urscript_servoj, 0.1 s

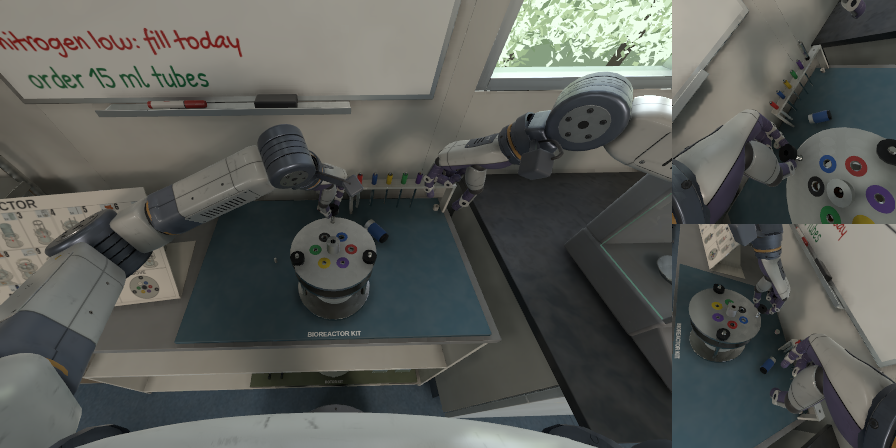R joints 101 69 -92 120 97 -58 1, 477 -205 1095, 1 0 -100, 63 78 1, 22, tips 15 21 124, 15 73 126, 6 44 74, -10 40 66, -21 39 60. L joints 65 27 -64 112 46 -84 44, 527 8 1016, 0 0 -100, -87 49 -1, 12, tips 15 -28 124, 15 -65 125, 7 -45 63, -10 -42 56, -22 -42 51. Torso joints 728. Base. Head 0 50. Camera 127 0 1435, 64 0 -77, 0 -100 0
servoj([1.7703, 1.1993, -1.6061, 2.0984, 1.6964, -1.0113, 0.0189]) # right
rq_move(197) # right
set_thumb([0.015, 0.021, 0.124]) # right
set_index([0.015, 0.073, 0.126]) # right
set_middle([0.006, 0.044, 0.074]) # right
set_ring([-0.010, 0.040, 0.066]) # right
set_little([-0.021, 0.039, 0.060]) # right
servoj([1.1287, 0.4662, -1.1164, 1.9534, 0.8098, -1.4679, 0.7694]) # left
rq_move(223) # left
set_thumb([0.015, -0.028, 0.124]) # left
set_index([0.015, -0.065, 0.125]) # left
set_middle([0.007, -0.045, 0.063]) # left
set_ring([-0.010, -0.042, 0.056]) # left
set_little([-0.022, -0.042, 0.051]) # left
set_torso([0.728])
set_base([0.000, 0.000, 0.0000])
set_head([-0.0006, 0.8736])

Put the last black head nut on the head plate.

set_thumb([0.015, 0.022, 0.124]) # right
set_index([0.015, 0.072, 0.126]) # right
set_little([-0.021, 0.039, 0.059]) # right
servoj([1.1267, 0.4611, -1.1246, 1.9529, 0.8006, -1.4726, 0.7720]) # left
rq_move(255) # left
set_thumb([0.017, -0.048, 0.117]) # left
set_index([0.018, -0.046, 0.119]) # left
set_middle([0.006, -0.045, 0.063]) # left
set_little([-0.021, -0.041, 0.051]) # left
